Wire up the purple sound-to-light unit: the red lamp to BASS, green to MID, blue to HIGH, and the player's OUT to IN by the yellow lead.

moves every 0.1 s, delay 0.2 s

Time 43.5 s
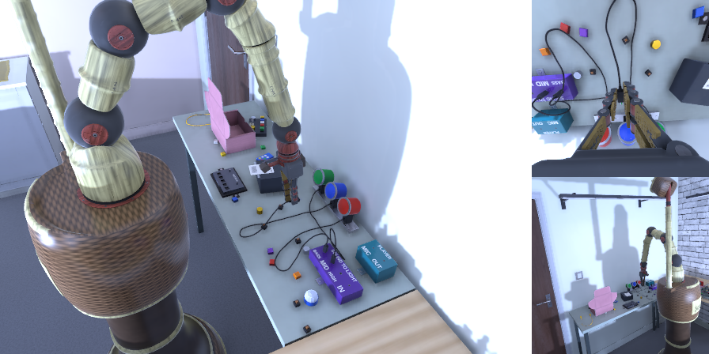C540 R524714484510599504466500594012e474550467

R497458494498517511500
R500459494499517511500
R501459494499517511500
R503459494500517511500
R504459494501516511500
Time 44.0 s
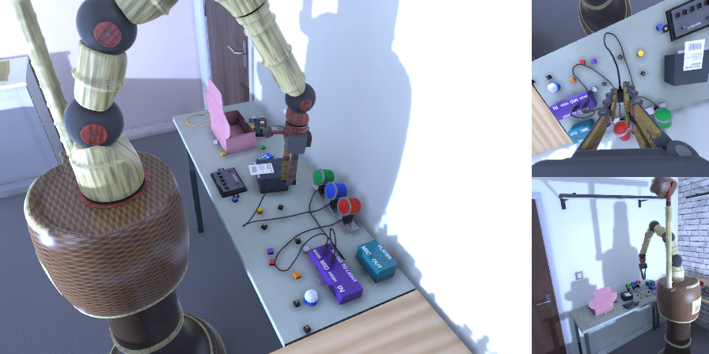C540 R521691481492600500495500600012e466537462

R505459494502516511500
R507459494502517511500
R508460494503517511500
R509460494503517511500
R510460494504517511500
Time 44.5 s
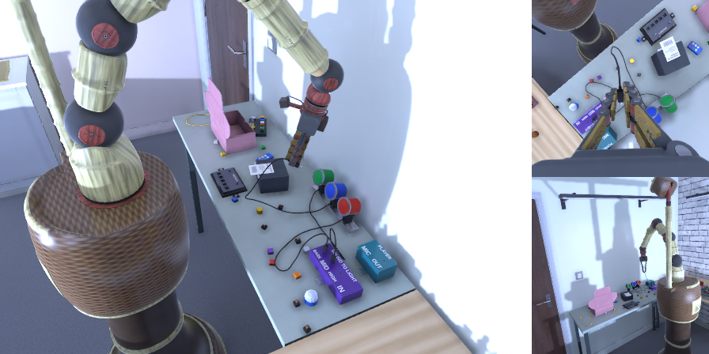C540 R523670478474596507525500597012e465532456

R511461493505517510500
R512462490505516509500
R512464487506516509500
R514466484507517509500
R517471478507517509500
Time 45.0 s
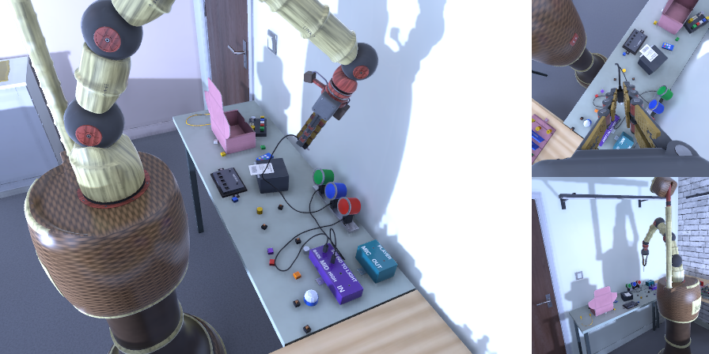C540 R529650474462589524553500585012e467531448

R520477473507517508500
R521488469508517507500
R520497467509517507500
R518506466509516507500
R517512466509516506500
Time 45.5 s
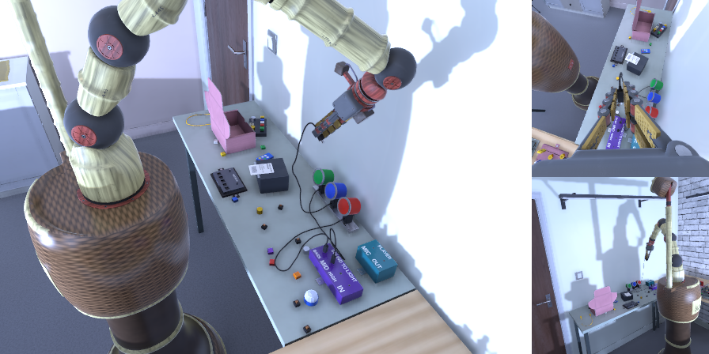C540 R539637461461579547577500564012e472534436

R515518468509517504500
R513520469509517504500
R511522471509517503500
R511524472510517503500
R511526474510516502500
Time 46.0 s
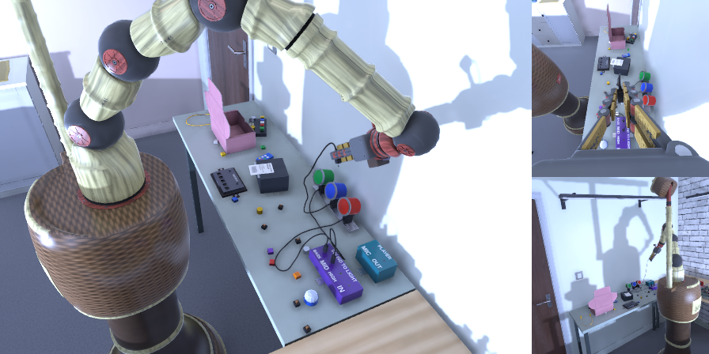C540 R549645443471565570593500538012e481546419

R510529475510516501500
R508531478510517501500
R506533480510517501500
R504535484510517500500
R503536487510517499500
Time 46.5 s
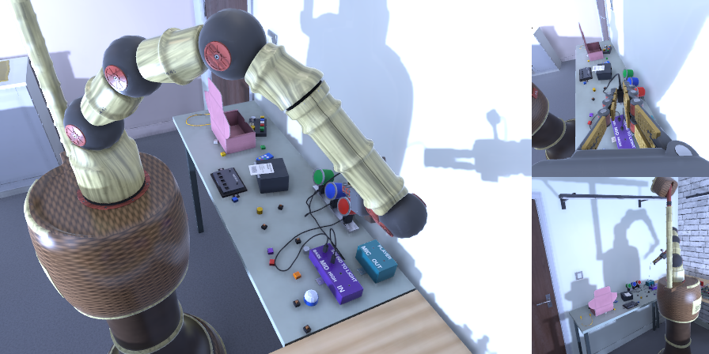C540 R555660429493549587600500509012e485560403

R501538490510517498500
R500541493509517497500
R498546497509517497500
R497550500509516497500
R497553501508514497500
